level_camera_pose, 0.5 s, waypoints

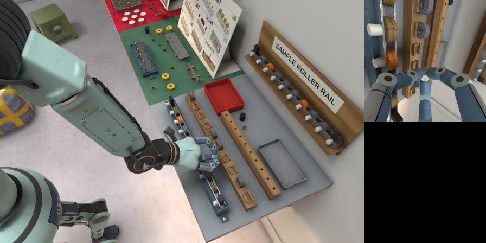R 54 664 348, 71 64 28, 69 -71 -14, 8, tips 0 -11 146, 10 5 146, -11 6 146. Base. Camera 778, -4 81 58, 100 5 0
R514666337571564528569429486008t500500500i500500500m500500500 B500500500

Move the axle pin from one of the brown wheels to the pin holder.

R522664346556581515579442519000t500512494i483493489m517492490
